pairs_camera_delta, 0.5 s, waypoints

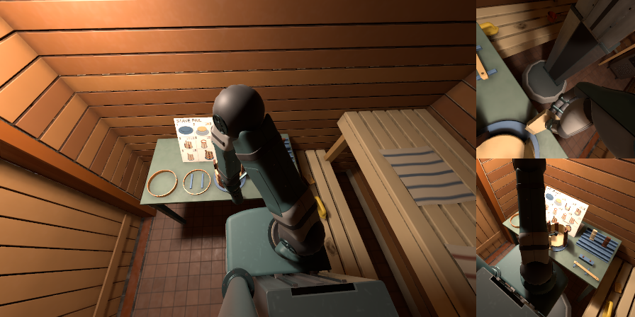R -9 179 831, -11 2 99, 26 96 1, 7, tips 15 36 124, 23 58 125, 6 57 124. Base. Head -4 58. Camera 1744, 0 -53 -85

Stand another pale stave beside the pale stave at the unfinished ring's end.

position x=-10 y=-20 z=+10 rotation rx=-2.8 ry=+4.7 rz=+1.9 grip=-7 thumb thumb_x=+1 thumb_y=+10 thumb_z=-3 index index_x=-1 index_y=-6 index_z=-2 middle middle_x=+0 middle_y=-5 middle_z=-2 | base forward=+0 left=+0 turn_left=-0.1
